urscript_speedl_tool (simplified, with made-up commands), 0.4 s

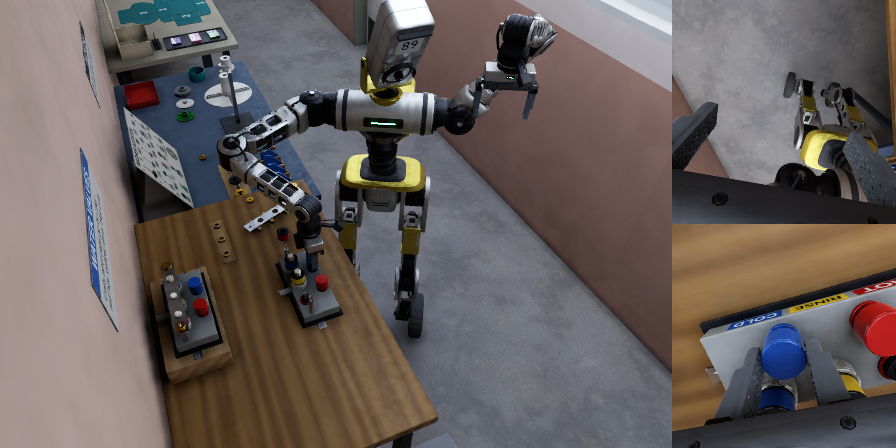R -101 1163 1041, 0 100 0, 33 0 -94, 36. L 390 717 1122, 0 100 0, -99 0 14, 110. Base. Camera 2097, -2 70 72, 100 3 0

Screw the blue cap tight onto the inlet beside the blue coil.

right: speedl(in_tool([0.000, -0.002, 0.002, 0.00, 0.00, 0.04]), a=5)
right: rq_move(188)
left: speedl(in_tool([0.000, 0.000, 0.000, 0.00, 0.00, 0.00]), a=5)
left: rq_move(0)
set_base([0.000, 0.000, 0.000])
